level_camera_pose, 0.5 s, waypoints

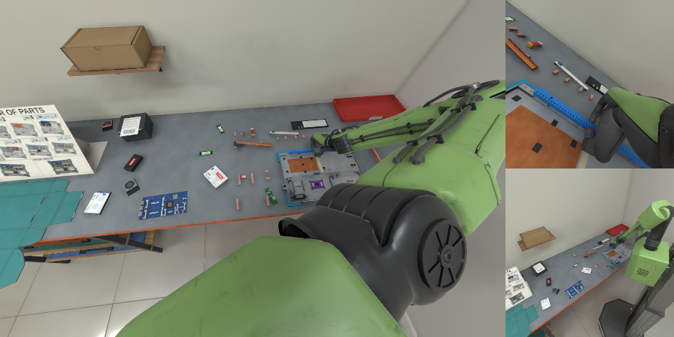R 278 639 478, 0 100 3, -11 -3 99, 3, tips 18 34 106, 19 59 108, 6 45 64, -10 42 56. Base. Camera 664, 0 86 52, 100 0 0
R570660370500600503489497599003t500500500i500500500m500500500r500500500 B500500500

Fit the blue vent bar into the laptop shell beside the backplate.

R570661370500600504490496599000t500504499i501494497m500500499r500501499
